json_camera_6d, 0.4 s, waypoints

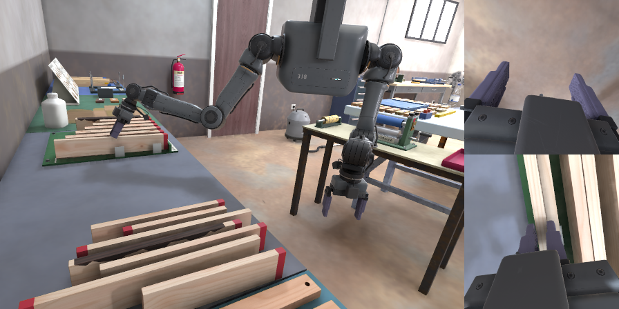R -522 -91 1215, -50 86 9, -47 -35 81, 17. L 352 189 883, -7 93 35, -99 -9 4, 94. Base. Camera 489, 7 -93 -35
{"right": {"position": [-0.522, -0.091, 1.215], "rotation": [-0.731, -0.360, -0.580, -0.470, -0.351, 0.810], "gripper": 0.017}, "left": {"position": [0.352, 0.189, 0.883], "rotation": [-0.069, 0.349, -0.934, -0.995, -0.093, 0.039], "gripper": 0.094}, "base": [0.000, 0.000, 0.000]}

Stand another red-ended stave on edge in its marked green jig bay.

{"right": {"position": [-0.521, -0.089, 1.216], "rotation": [-0.730, -0.362, -0.579, -0.469, -0.350, 0.811], "gripper": 0.000}, "left": {"position": [0.352, 0.189, 0.883], "rotation": [-0.069, 0.349, -0.934, -0.995, -0.092, 0.039], "gripper": 0.094}, "base": [0.000, 0.000, 0.000]}
